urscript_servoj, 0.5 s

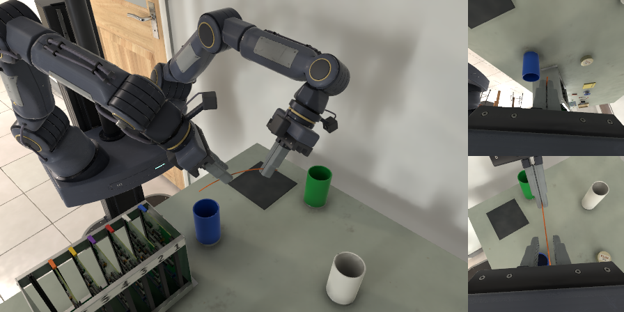R joints -33 35 -19 73 23 56 118, 574 26 1020, 26 54 -80, 93 -37 4, 24. L joints -13 49 -25 43 34 95 67, 608 115 998, -8 -59 -81, 94 -30 13, 0. Torso joints 411. Camera 995 -276 1479, -61 48 -63, 62 78 -1
servoj([-0.5782, 0.6166, -0.3298, 1.2738, 0.4007, 0.9718, 2.0523]) # right
rq_move(199) # right
servoj([-0.2210, 0.8624, -0.4373, 0.7569, 0.6015, 1.6657, 1.1729]) # left
rq_move(254) # left
set_torso([0.411])

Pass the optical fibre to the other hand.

servoj([-0.5720, 0.5285, -0.3475, 1.2735, 0.3753, 1.0599, 2.0543]) # right
servoj([-0.2567, 0.8830, -0.4596, 0.6639, 0.5216, 1.6575, 1.0888]) # left
rq_move(255) # left
